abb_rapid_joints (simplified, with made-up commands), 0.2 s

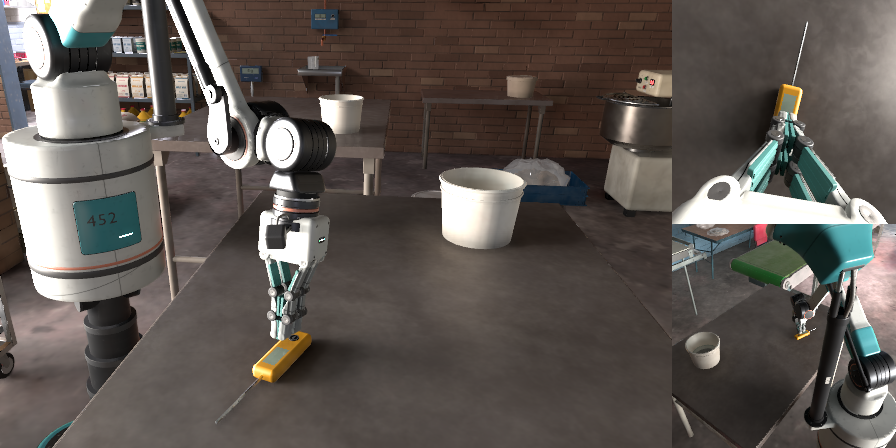R joints -12 56 149 -12 87 76, 688 89 57, 10 -18 -98, -90 -45 0, 0. Torso joints 256. Camera 1252 -258 466, -74 57 -36, 61 79 1
MoveAbsJ [-12.0,56.3,149.0,-11.6,86.6,75.9], v10, fine, tool0;
g_MoveTo 0.0;
Set_torso [256.1];

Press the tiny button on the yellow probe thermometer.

MoveAbsJ [-12.0,57.7,150.1,-11.5,86.6,75.9], v80, fine, tool0;
